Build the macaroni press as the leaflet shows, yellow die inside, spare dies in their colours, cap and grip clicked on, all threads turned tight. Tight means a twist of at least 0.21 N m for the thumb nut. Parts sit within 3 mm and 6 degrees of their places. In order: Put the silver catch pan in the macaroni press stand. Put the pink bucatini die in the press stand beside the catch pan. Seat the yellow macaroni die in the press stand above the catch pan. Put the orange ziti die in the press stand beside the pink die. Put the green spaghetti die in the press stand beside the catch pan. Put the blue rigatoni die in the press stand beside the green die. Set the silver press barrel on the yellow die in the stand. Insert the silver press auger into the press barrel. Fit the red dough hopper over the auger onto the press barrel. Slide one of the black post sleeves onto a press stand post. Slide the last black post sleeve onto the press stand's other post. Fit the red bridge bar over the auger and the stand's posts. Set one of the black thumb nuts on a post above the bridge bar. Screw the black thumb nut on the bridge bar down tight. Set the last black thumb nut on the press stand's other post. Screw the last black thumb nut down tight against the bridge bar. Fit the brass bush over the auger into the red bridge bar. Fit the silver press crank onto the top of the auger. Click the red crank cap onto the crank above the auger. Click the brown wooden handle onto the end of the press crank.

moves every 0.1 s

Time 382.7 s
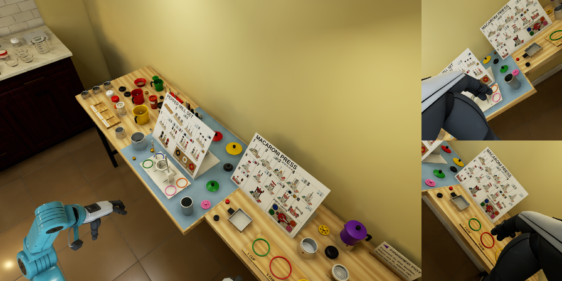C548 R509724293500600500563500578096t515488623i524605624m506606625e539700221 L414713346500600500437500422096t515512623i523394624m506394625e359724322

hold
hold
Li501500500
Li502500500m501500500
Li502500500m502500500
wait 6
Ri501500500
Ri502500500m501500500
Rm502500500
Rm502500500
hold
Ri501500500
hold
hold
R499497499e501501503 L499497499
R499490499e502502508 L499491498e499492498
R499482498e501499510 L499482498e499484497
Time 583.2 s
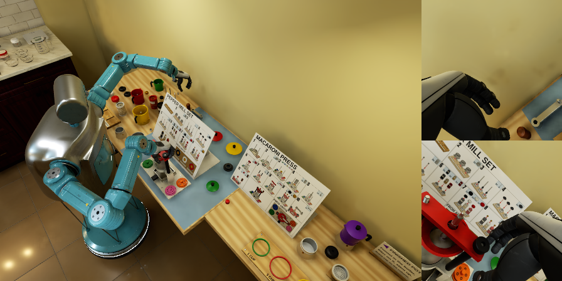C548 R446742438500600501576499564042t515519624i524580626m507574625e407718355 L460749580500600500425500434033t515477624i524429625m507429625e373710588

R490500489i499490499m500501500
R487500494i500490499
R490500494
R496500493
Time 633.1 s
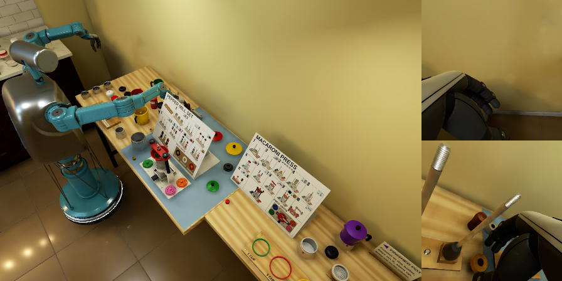C548 R449791575500600500598500517042t515519624i524576626m506575625e389724509 L292749700500600500483500401033t515477624i524429625m506429625e219710652

R500516500i500495500m500496500
R500508500t500505500i500493500m500494500
Rt500505500i500493500m500494500
Rt500505500i500494500m500495500
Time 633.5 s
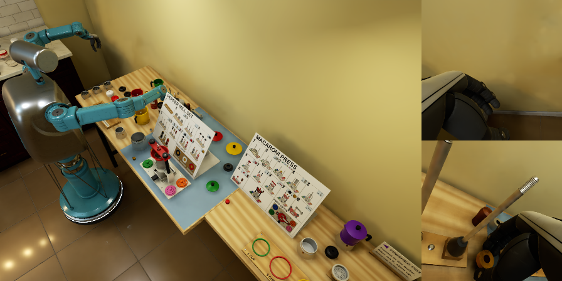C548 R449794575500600500598500517028t515525625i524568626m506568626e389727510 L292749700500600500483500401033t515477624i524429625m506429625e219710652

Rt500505500i500493500m500494500
Rt500505500i500493500m500494500
Rt499500500i499498500m500495500
Rt500504499i499498499m500499499
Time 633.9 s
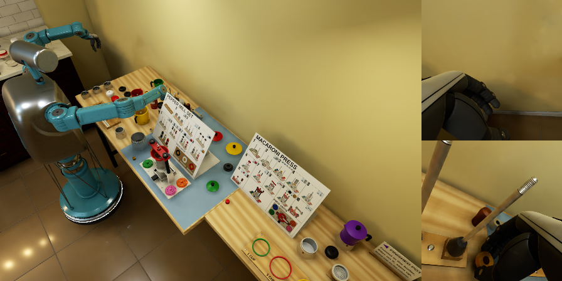C548 R449794575500600501598500517023t515525625i524563626m506563626e389727509 L292749700500600500483500401033t515477624i524429625m506429625e219710652

Rt500509497i499497498m500498498
Rt501513496i499495498m500497498
Rt501512497i499494498m500496498
R500500500m500495498
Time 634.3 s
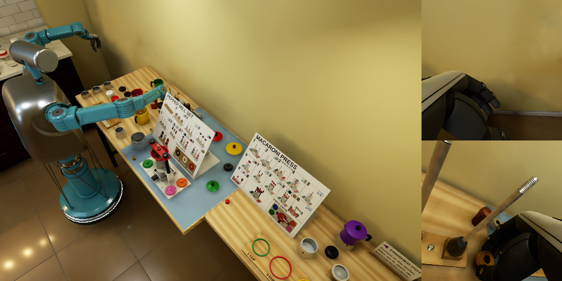C548 R449794575500600500598500517021t515528624i524564625m506564625e389727509 L292749700500600500483500401033t515477624i524429625m506429625e219710652

R500495500t501510498
R500486500
R500472500
R500460500e500477496
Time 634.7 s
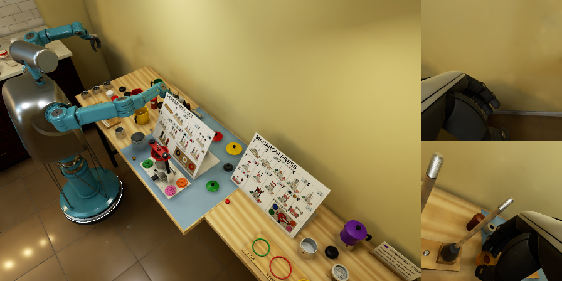C548 R449786575500600501598500517021t516528624i524564625m507564625e389724508 L292749700500600500483500401033t515477624i524429625m506429625e219710652

R500450500
R500445501
R500444501
R500444500
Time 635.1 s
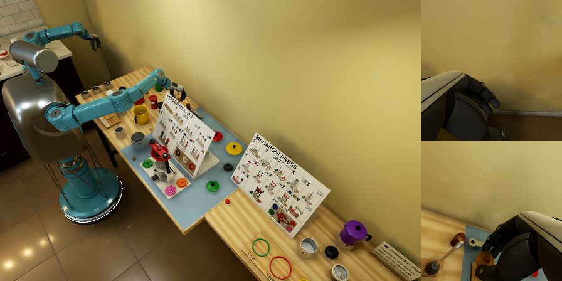C548 R450764575500600501598500517021t516528624i524564625m507564625e389714507 L292749700500600500483500401033t515477624i524429625m506429625e219710652

R500444499e493475502
R500444499e492474506
R499445495
R498446488
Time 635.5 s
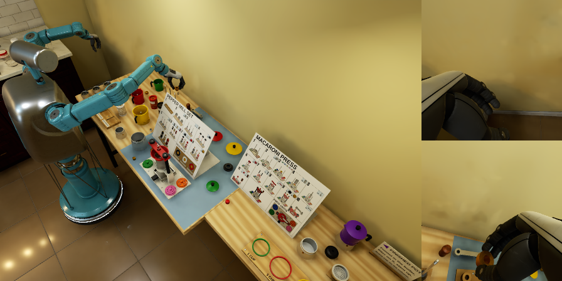C548 R449740574500600501598500517021t516528624i524564625m507564625e386703508 L292749700500600500483500401033t515477624i524429625m506429625e219710652

R498450477
R497456468
R497464459
R496471454e500485458
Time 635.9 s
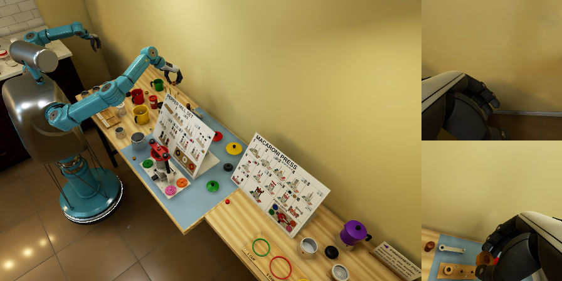C548 R448723560500600501598500517021t516528624i524564625m507564625e385696498 L292749700500600500483500401033t515477624i524429625m506429625e219710652

R495478449
R495483447
R495489445
R495493445
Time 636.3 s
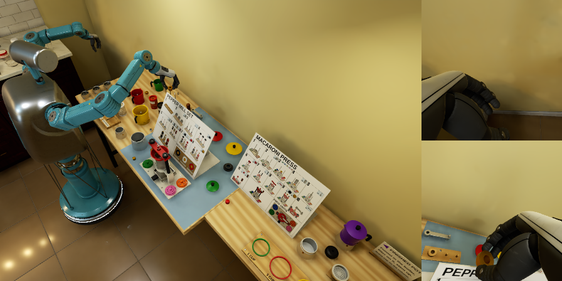C548 R445717537500600501598500517021t516528624i524564625m507564625e384694478 L292749700500600500483500401033t515477624i524429625m506429625e218710652

R495496444
R495498444e490509455
R495500445e489514457
R494502445e489518460
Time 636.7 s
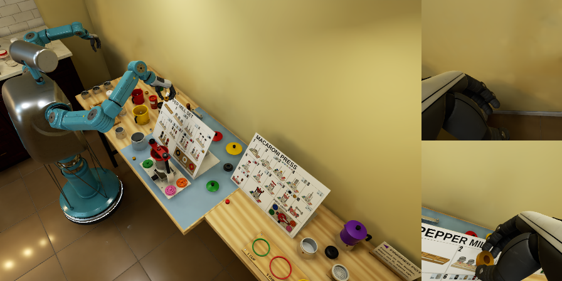C548 R443716514500600501598500518021t516528624i524564625m507564625e380699458 L292749700500600500483500401033t515477624i524429625m506429625e219710652

R495504444
R495506444
R494507445
R495508446
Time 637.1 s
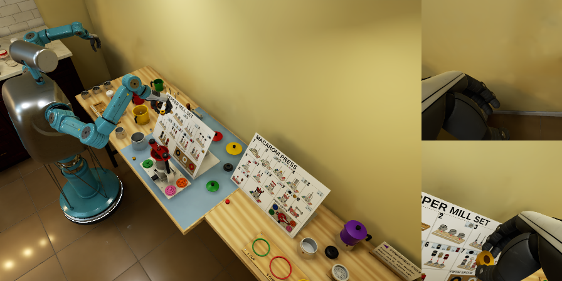C548 R440719491500600501598500517021t516528624i524564625m507564625e375709443 L292749700500600500483500401033t515477624i524429625m506429625e218710652

R495509446
R495511445
R495511446
R495511448
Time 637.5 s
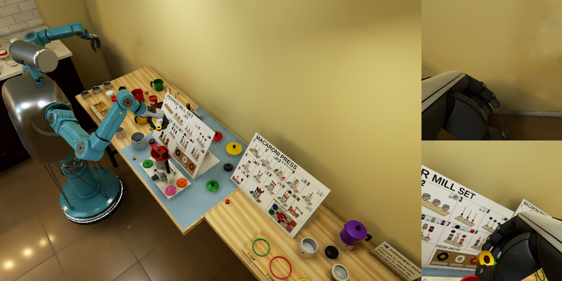C548 R438723468500600501598500518021t516528624i524564625m507564625e369720434 L292749700500600500483500401033t515477624i524429625m506429625e218710652

R496510456
R497508467
R498505481
R499502492
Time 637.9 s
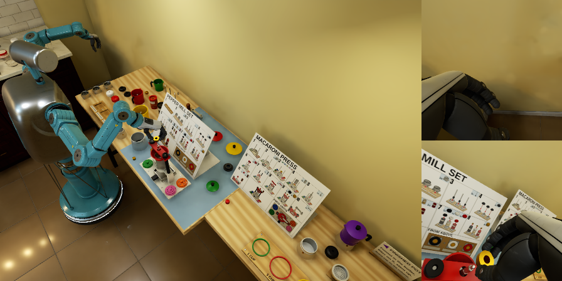C548 R437726456500600501598500518021t516528624i524564625m507564625e365726430 L292749700500600500483500401033t515477624i524429625m506429625e218710652

hold
Rt500510498
hold
R500501501
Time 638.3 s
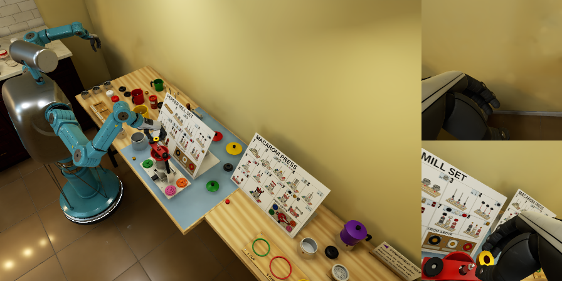C548 R437726456500600501598500517021t515528625i524563625m507564625e365727430 L292749700500600500483500401033t515477624i524429625m506429625e219710652

R500508501499500500500
R501515502
R501517501
R500514500
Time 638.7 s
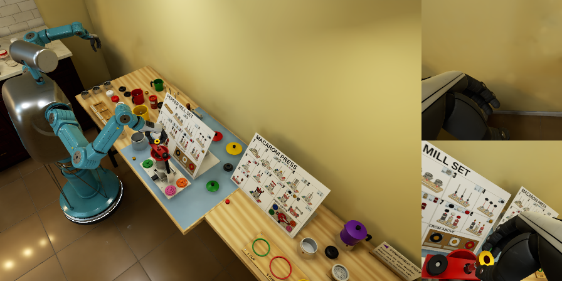C548 R437732456500600500598500517021t515528625i524563625m507564625e364729429 L292749700500600500483500401033t515477624i524429625m506429625e219710652

R500510500500500499500
R500507500
R500507500
R500506500
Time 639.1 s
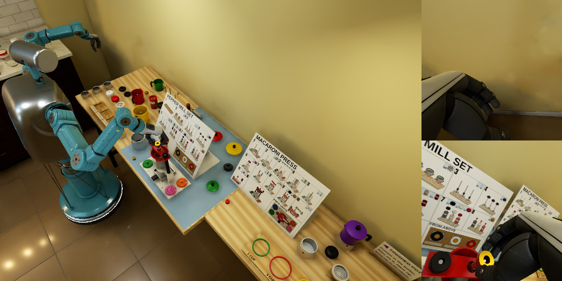C548 R437735456501600500598500517021t515528625i524563625m507564625e362731428 L292749700500600500483500401033t515477624i524429625m506429625e219710652

R500504500
hold
hold
hold
R499506500t501517495i499492498m499493498
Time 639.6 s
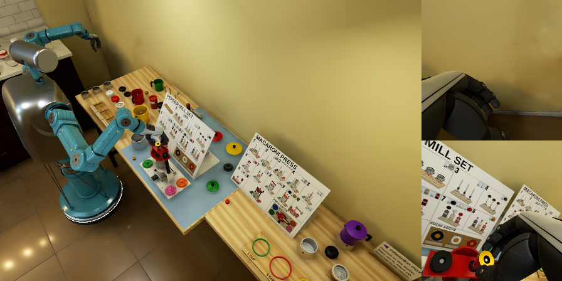C548 R437736456501600500598500517021t515528625i524563625m507564625e362732428 L292749700500600500483500401033t515477624i524429625m506429625e219710652

R499512501t502525491i498488497m499489496
R500514501t502526490i498487496m499489495
R501512501t502526491i498486496m500487495
R500510500i498485495
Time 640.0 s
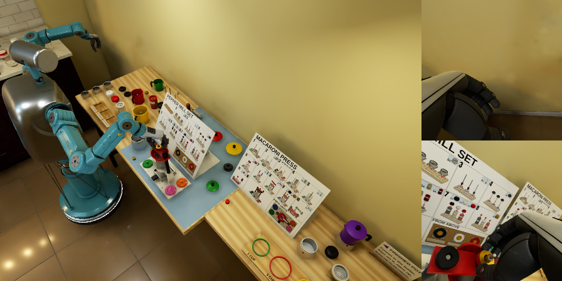C548 R437742456500600500598500517019t515530624i525563626m506564625e360734426 L292749700500600500483500401033t515477624i524429625m506429625e219710652

R500508500
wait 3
Rt501513496i498494498m500493498
Rt500501500i500500501m500499500
Rt500499500i500501500m500501500
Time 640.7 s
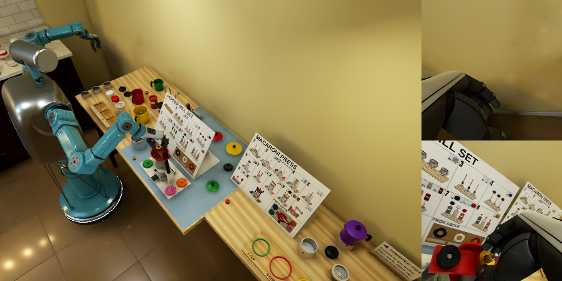C548 R437742457501600500598499517020t515528624i525563626m506564625e359735426 L292749700500600500483500401033t515477624i524429625m506429625e219710652

Rt500499500i500502500m500502500
Rt500499500m500502500
Rt500498500i500503500m500503500
Rt500494500i500507500m500506500
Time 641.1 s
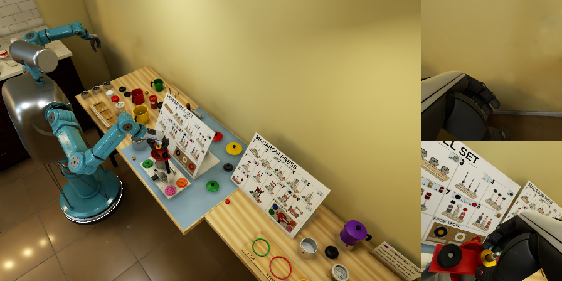C548 R437743456500600500598500517025t515526624i525565626m506567625e359735426 L292749700500600500483500401033t515477624i524429625m506429625e219710652

Ri499506500m500505500
Rt500497500m500503500
hold
R500498500
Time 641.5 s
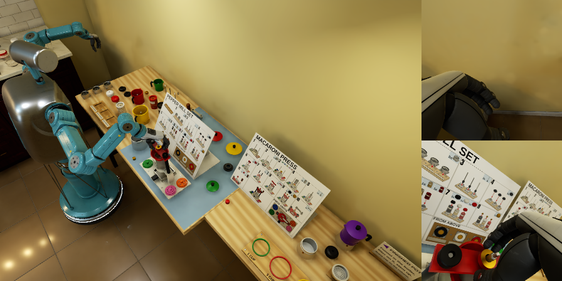C548 R437743456500600500598500517035t515522624i524571626m506571625e359735426 L292749700500600500483500401033t515477624i524429625m506429625e219710652

R500494500500499499500
R499490499500498498500
R499488499500498498500
R499491500
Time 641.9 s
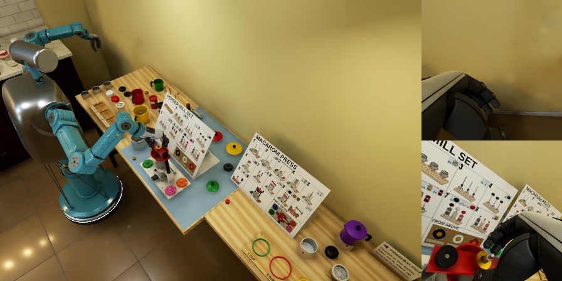C548 R437740456503600500598498519035t515522624i524571626m506571625e359734426 L292749700500600500483500401033t515477624i524429625m506429625e219710652

R500496500
R500499500501500499500
hold
R500500500500500500500t500507500i500493500m500494500
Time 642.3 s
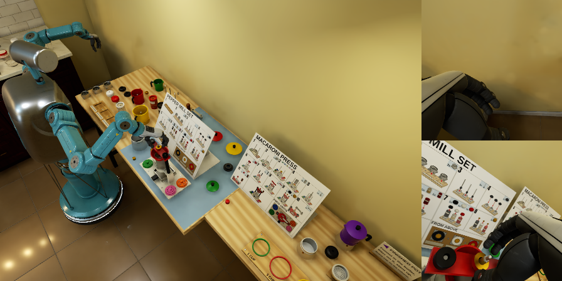C548 R437739456504600500598496520035t515522624i524571626m506571625e359734426 L292749700500600500483500401033t515477624i524429625m506429625e219710652

Rt500512500m500489500
Rt500508500i499493500m500492500
Rt500505500i499494500m500494500
Rt501502499i499496499m500498499
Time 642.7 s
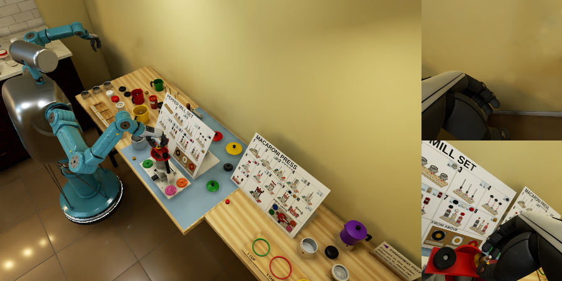C548 R437739456503600500598497520016t515531625i524563626m506562626e360734426 L292749700500600500483500401033t515477624i524429625m506429625e219710652

Rt501512496i499492497m500493497
Rt500502499i500497499m500499499
Rt501510497i500494498m500495498
Rt502517493i499491497m499492497
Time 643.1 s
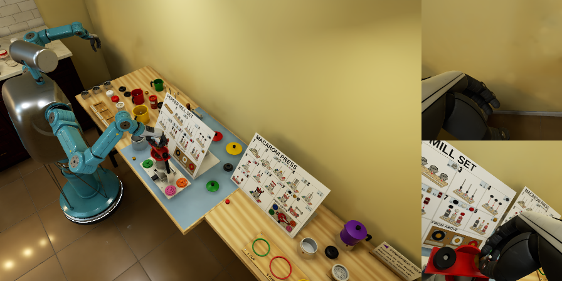C548 R437739456503600500598497520006t515537623i523557624m506558624e360734426 L292749700500600500483500401033t515477624i524429625m506429625e219710652

Rt502514495i499493498m499493498
R501502500t500505499i499498500m500499500
R501505500i499498500m500499500
R501508500t500505499m500499500
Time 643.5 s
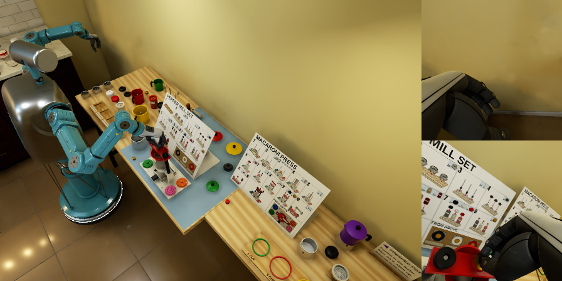C548 R437738456504600500598496520000t516541622i523554624m506554623e359734426 L292749700500600500483500401033t515477624i524429625m506429625e219710652

R501510500t500504499i500498500
R501513500t500502500i500499500m500500501
R501515499t500501500m501501501
R501516499t501500500i500501500m501501501
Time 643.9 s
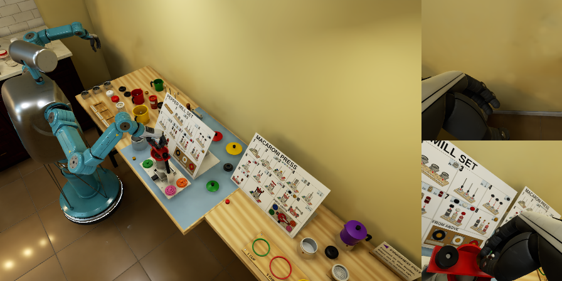C548 R437740456504600500598496520001t515538623i523554624m506555624e359735426 L292749700500600500483500401033t515477624i524429625m506429625e219710652

R501515499t501500500m501502501
R502517499t500498501m500502501
R502519499
R502520499t500497501i501502501
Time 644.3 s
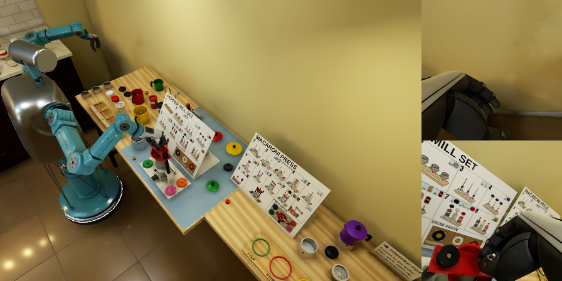C548 R436741457505600500598495520002t515538623i523554624m506555623e358735425 L291749700500600500483500401033t515477624i524429625m506429625e219710652

Rm500502501
hold
hold
Ri500503501
R501517498m501503502
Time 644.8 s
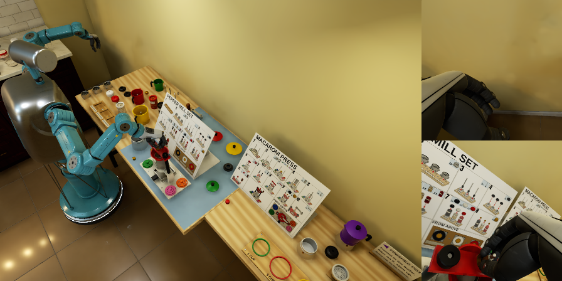C548 R437741457505600500598495520002t514537623i523554624m506555623e358735425 L291749700500600500483500401033t515477624i524429625m506429625e219710652

R501511498t501497502
R502505498
R502502499499500505500t501497501
R501501499499500507500m500502501
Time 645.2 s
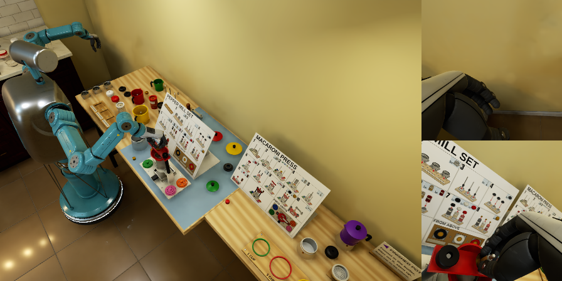C548 R437741457500600500598500520006t515535624i523555624m507556624e359734426 L292749700500600500483500401033t515477624i524429625m506429625e219710652

R501499499498500508500m500501501
R501498499498500508500t500499500i501504501m500504501
R500501500i501505501m500504501
R500504500i500503501m500502501
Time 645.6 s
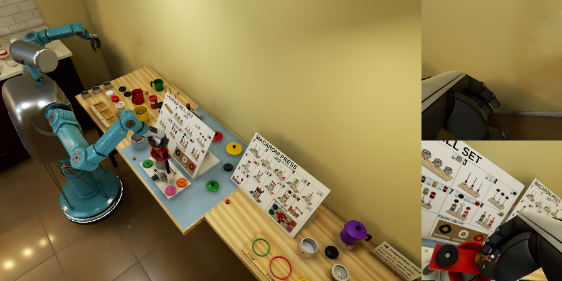C548 R437740456492600498598508520010t515534624i524559625m506559625e362730428 L292749700500600500483500401033t515477624i524429625m506429625e219710652

R500507500m500501500
R500510500
R500513499
R500514499
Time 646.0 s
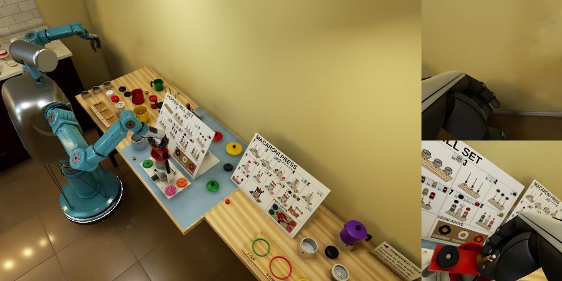C548 R437741457494600498598506520009t515534624i523558625m506559624e362731428 L292749700500600500483500401033t515477624i524429625m506429625e219710652

R499516498i501503500m500502501
R499518498i501503501
Ri502504501m500503502
R498517498t501504499i501501501m500501501
Rt502513496i500497499m500497499
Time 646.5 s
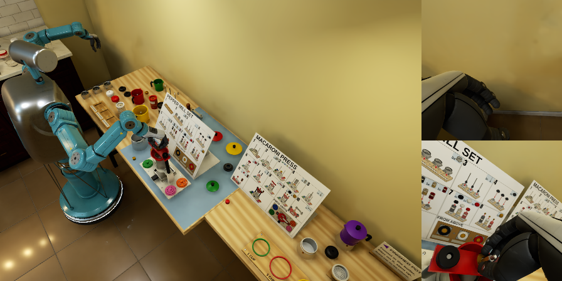C548 R437742457495600498598505520009t515534624i523558624m506558624e361731427 L292749700500600500483500401033t515477624i524429625m506429625e219710652

Rt502520493i499493498m500493497
Rt502520492m500493497
Rt503517494
R500511497t502515495i500499500m499495499
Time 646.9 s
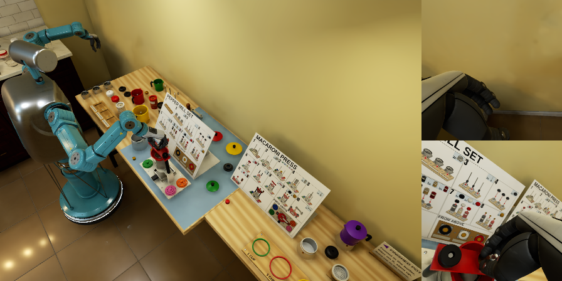C548 R437742457494600498598506520003t515537623i523553623m506557622e361731427 L292749700500600500483500401033t515477624i524429625m506429625e219710652

R500503497t502514495m499496499
R500499498t502511496i500501501m500497500
R500499498t501503499i500505502m500501501
Rt500493501i501510502m501507502
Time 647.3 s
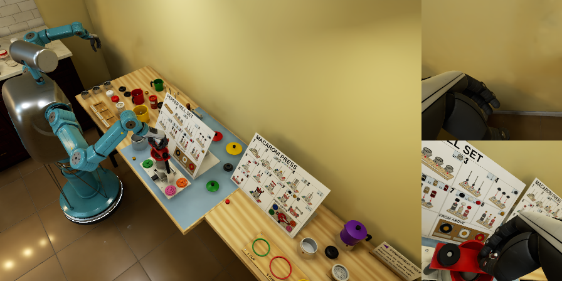C548 R436741456492600498598508520002t516539623i523555624m506557624e362730428 L292749700500600500483500401033t515477624i524429625m506429625e219710652

Rt499489502i501510502m500508502
Rt499488502i501509501m500508501
Rt500494501i500507501m500506501
Ri500506501
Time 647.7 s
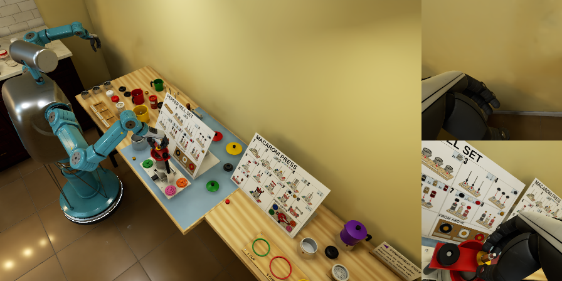C548 R436741456492600498598508520022t515528625i524566625m506565625e362730428 L292749700500600500483500401033t515477624i524429625m506429625e219710652

Ri500501500m501503501
R500496500i500498500
R501487500
R501478501t500495500i500504500m500506500
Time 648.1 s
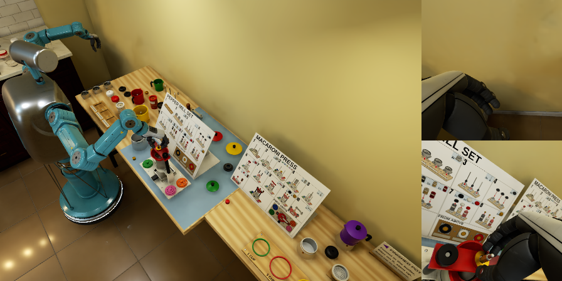C548 R437739456492600498598508520024t515528625i524566626m507568626e363729428 L292749700500600500483500401033t515477624i524429625m506429625e219710652

R500475501t500493500i500506500
R499479506500499500500t500494500
R499485515500497500500
R499489528500495500500
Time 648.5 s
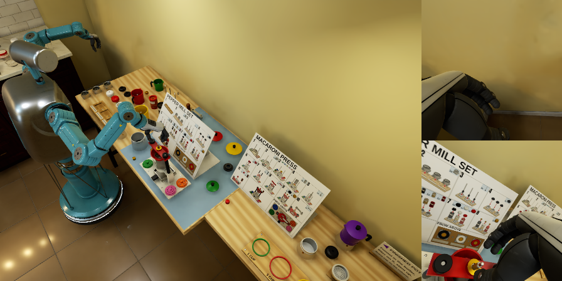C548 R436730459492600498597508522035t515522625i524572626m507573625e366725431 L292749700500600500483500401033t515477624i524429625m506429625e219710652

R499490541500492499500
R498490551500490498500
R498491556500488499500
R497492557501488499500
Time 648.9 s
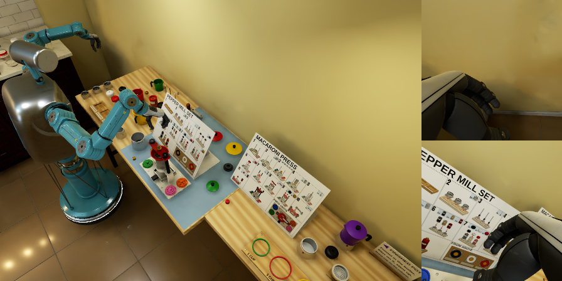C548 R436726479494600496594507535036t515521625i524572626m507573625e371719436 L292749700500600500483500401033t515477624i524429625m506429625e219710652

R498493557501488499500e512483518
R498493557501488498500e511480519
R498493557502489499500
R497494557502489499500
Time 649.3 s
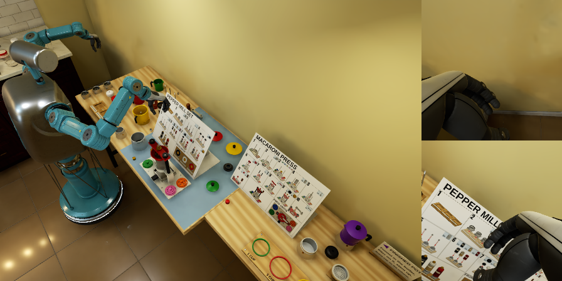C548 R435723503496600497587505550036t515521625i524572626m507573625e376711444 L292749700500600500483500401033t515477624i524429625m506429625e219710652

R497495557501488499500
R498495557501488498500
R498495557502488498500
R498496556502488499500
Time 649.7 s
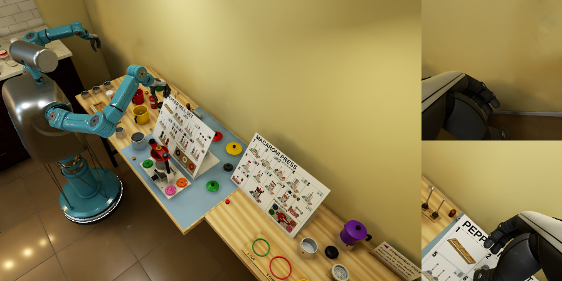C548 R435721527499600498577502564036t515521625i524572626m507573625e382704457 L292749700500600500483500401033t515477624i524429625m506429625e219710652

R498496554502489499500e509486536
R498497547501491499500
R498497535501493499500
R499498520501496499500
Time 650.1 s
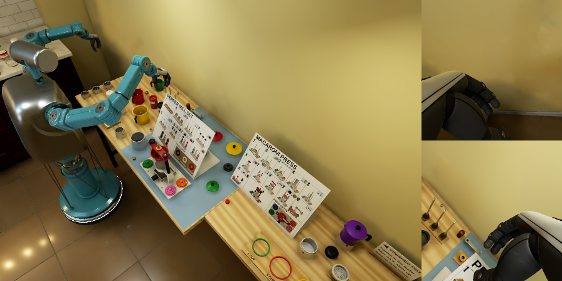C548 R434719546500600499567501574036t515521625i524572626m507573625e385700471 L292749700500600500483500401033t515477624i524429625m506429625e219710652

R500499508
hold
hold
B500499499
B502493494
